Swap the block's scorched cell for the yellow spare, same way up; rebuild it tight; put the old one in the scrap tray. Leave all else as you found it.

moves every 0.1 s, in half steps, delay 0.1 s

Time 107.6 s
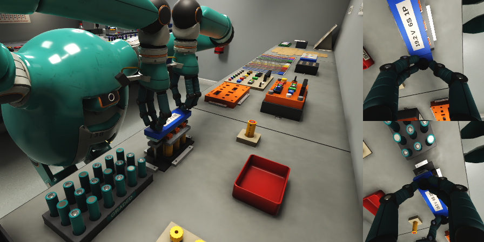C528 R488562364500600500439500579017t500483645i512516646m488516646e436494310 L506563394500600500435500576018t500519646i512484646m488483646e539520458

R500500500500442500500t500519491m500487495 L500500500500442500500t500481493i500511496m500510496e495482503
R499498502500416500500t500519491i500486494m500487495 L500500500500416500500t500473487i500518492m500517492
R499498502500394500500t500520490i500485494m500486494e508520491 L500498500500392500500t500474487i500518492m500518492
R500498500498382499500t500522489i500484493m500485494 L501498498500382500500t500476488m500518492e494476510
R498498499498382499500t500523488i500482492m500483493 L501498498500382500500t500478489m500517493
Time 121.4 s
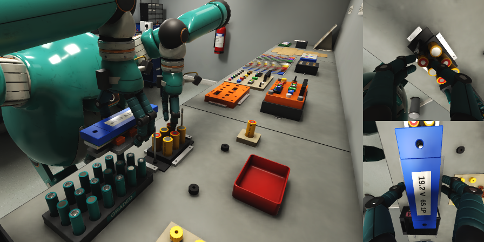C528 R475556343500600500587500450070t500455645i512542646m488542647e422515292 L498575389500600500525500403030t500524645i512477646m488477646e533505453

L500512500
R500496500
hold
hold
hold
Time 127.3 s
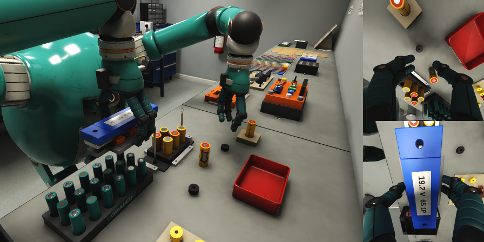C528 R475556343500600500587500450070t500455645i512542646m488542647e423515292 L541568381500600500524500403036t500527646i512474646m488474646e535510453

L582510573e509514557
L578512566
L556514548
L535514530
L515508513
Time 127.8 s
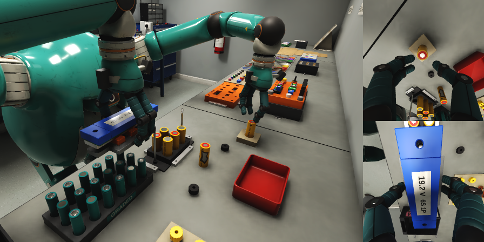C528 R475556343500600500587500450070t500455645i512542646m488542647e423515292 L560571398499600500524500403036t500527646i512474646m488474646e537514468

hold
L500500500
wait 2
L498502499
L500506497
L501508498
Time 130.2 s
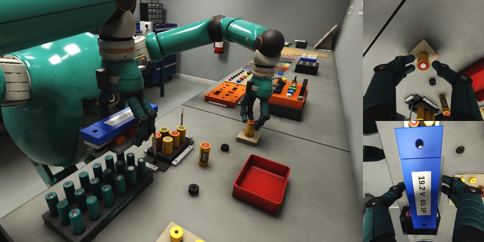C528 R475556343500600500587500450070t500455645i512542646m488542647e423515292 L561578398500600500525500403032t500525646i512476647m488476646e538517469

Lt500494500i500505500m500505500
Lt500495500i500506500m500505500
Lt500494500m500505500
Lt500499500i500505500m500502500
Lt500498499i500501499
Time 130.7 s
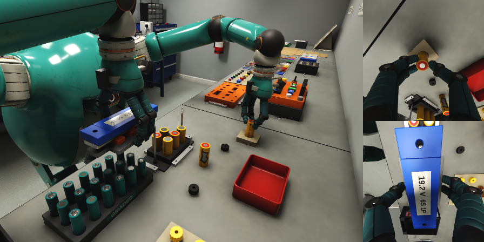C528 R475556343500600500587500450070t500455645i512542646m488542647e423515292 L561578398500600500525500403020t500519646i512482647m488482647e538517469

Lt500493497i500505498m500505498
Lt500487495i500507497m500508497
Lt500485494i500510496m500510496
hold
Lt500487495m500510497
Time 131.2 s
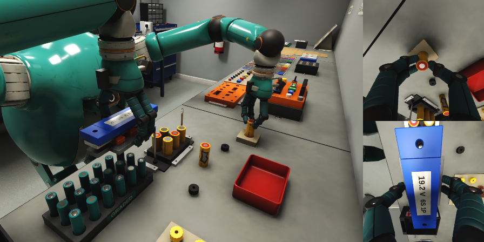C528 R475556343500600500587500450070t500455645i512542646m488542647e423515292 L562578398500600500525500403017t500517645i512483646m488482646e538517469

hold
L500498500
L500488500
L500474500
L500452500
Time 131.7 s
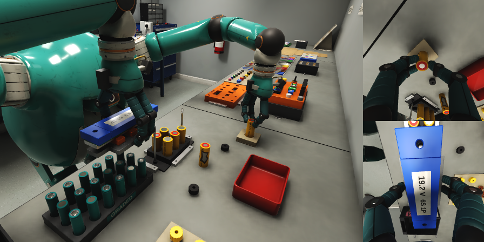C528 R475556343500600500587500450070t500455645i512542646m488542647e423515292 L562576399500600500525500403017t500517645i512483646m488482646e538517469

L497436500
L491430498
L482434493e488466490
L466450484
L446470477
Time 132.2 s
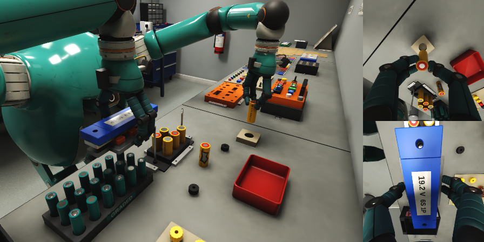C528 R475556343500600500587500450070t500455645i512542646m488542647e423515292 L559560397500600500525500403017t500517645i512483646m488482646e536511468

L422488468
L405496461
L393498456
L390498456
L398500460e487480460
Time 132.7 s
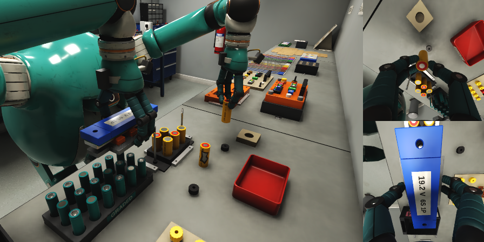C528 R475556343500600500587500450070t500455645i512542646m488542647e423515292 L535557387500600500524500403017t500517645i512483646m488482646e534506462

L404502468e484478463
L410502486
L414502503
L417502521
L420504535
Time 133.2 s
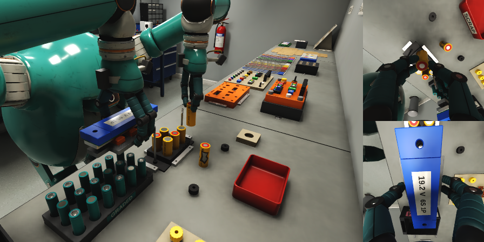C528 R475556343500600500587500450070t500455645i512542646m488542647e423515292 L510558383501600500525500403017t500517645i512483646m488482646e530501454

L440504533
L461502522
L482500511e496492505
L495500503e496494502
hold
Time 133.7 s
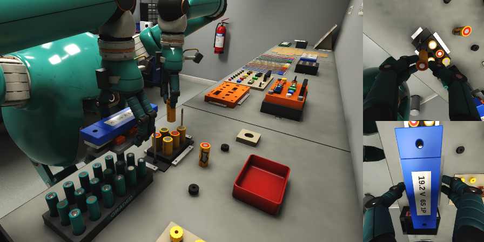C528 R475556343500600500587500450070t500455645i512542646m488542647e423515292 L498559389500600500525500403017t500517645i512483646m488482646e529498456

Lt500488495i500509497m500511496
hold
hold
L501514498503500503500
L503530497506500505500
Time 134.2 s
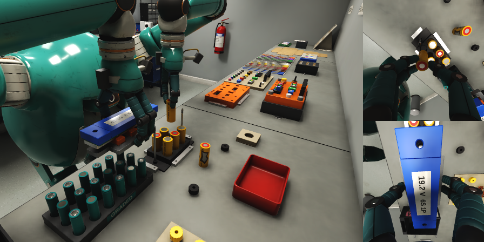C528 R475556343500600500587500450070t500455645i512542646m488542647e423515292 L498559389500600500524500403017t500517645i512483646m488482646e529498456

L503544497
L501552498
L500548500
L500536500
L500518500
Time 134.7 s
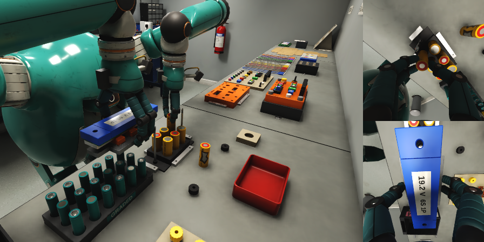C528 R475556343500600500587500450070t500455645i512542646m488542647e423515292 L498571388498600503524503403017t500517645i512483646m488482646e531503453

L499504502
hold
hold
L500500500
L500502500
L500506500
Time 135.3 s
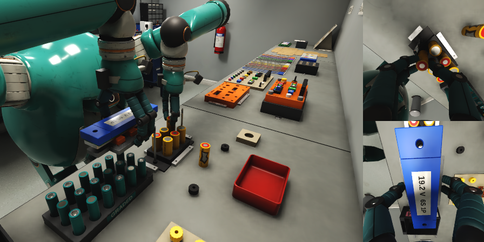C528 R475556343500600500587500450070t500455645i512542646m488542647e423515292 L498573388498600503525503403017t500517645i512483646m488482646e532504453

L500508500
L500510500
L500510500
L500510500
L500508500
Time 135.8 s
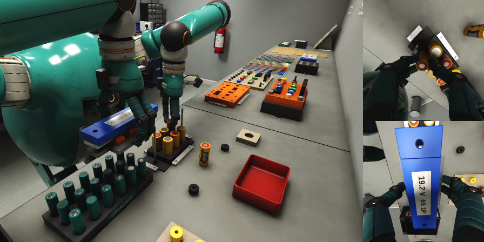C528 R475556343500600500587500450070t500455645i512542646m488542647e423515292 L498575388498600503524503403017t500517645i512483646m488482646e532505452

L500508500e498496499
L500510500
L500508500
L499508502
L499506502
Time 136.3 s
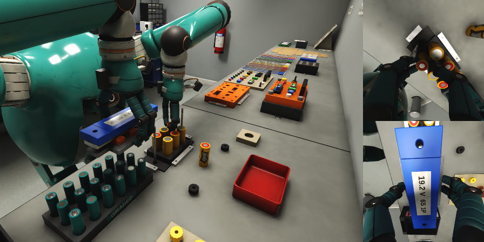C528 R475556343500600500587500450070t500455645i512542646m488542647e423515292 L498578388498600503524503403017t500517645i512483646m488482646e533506452

L500504500
hold
L500500500
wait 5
Lt500493498i500505499m500507498
Lt500499500i500501500m500501500
Lt500501500i500499500m500499500
L500498500t500502500i500498500m500497500
L500488500t500503500i500496500m500496500
L499474502t500504500i500496500m500496500
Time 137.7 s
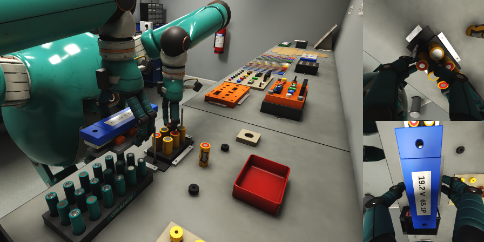C528 R475556343500600500587500450070t500455645i512542646m488542647e423515292 L498577388498600503524503403022t500519646i512481647m488480647e533506452

L499452502497500497500t500504500m500498500
L502434501m500499500
L506430500497496497500i500499500
R502498501 L513438498497488497500t500501500i500499500
R503498508 L536462494498468499500m500499500
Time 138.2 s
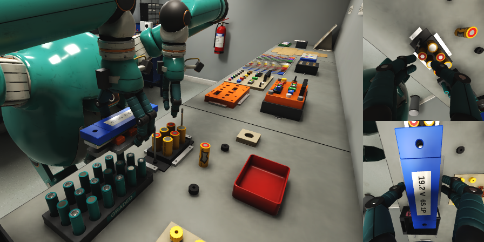C528 R475556343500600500587500450070t500455645i512542646m488542647e423515292 L499562388500600500527500404029t500523646i512478647m488478647e530500455

R510500519 L560486491500446500500e498494514
R523500535 L585498486500424500500e498496512
R531500550 L599498482500412500500e500500506
R536502562 L595500484500414500500e503504503
R541502569 L583504486498424499500e503504497
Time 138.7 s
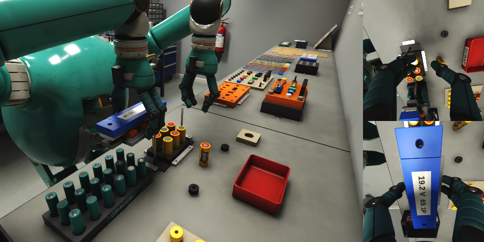C528 R480557352500600500587500450070t500455645i512542646m488542647e431514295 L519559385499600500578501438030t500524646i512477647m488477647e530499458

R542502570 L564516489498436499500e502506494
R541500569 L551526493500444500500
R541500569 L539546497500450500500
R538502567 L533564499500452497500
R531504556e543496542 L527580499500450497500
